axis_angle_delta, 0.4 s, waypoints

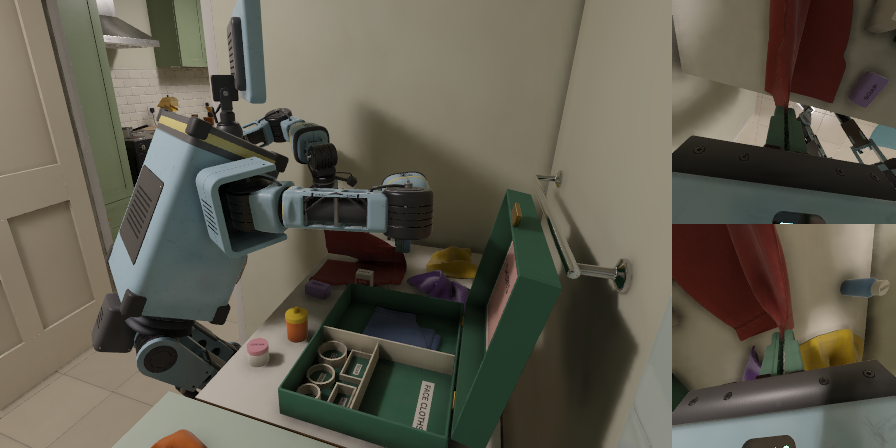R 528 -241 901, 26 20 -94, 78 53 33, 5. L 378 -64 964, 9 6 -99, -81 -57 -11, 3. Base. Camera -236 -1012 1389, 53 77 -36, 82 -57 0

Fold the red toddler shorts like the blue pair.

right position: -0.5 -0.5 -0.2; rotation: 0.57 -0.77 -0.30 1.6; gripper: 0.0
left position: -1.1 -1.0 -0.6; rotation: 0.79 -0.61 -0.06 0.5; gripper: 0.0
